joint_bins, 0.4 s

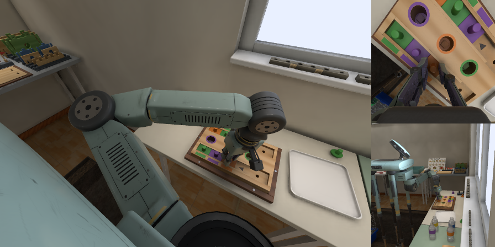R joints -79 100 72 143 78 96 68, 529 54 60, 10 11 -99, 72 -69 0, 23. Torso joints 584. Base. Camera 223 43 513, 58 37 -73, 54 -84 0

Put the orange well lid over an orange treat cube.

120 137 116 118 114 130 138 60 129 128 128 128
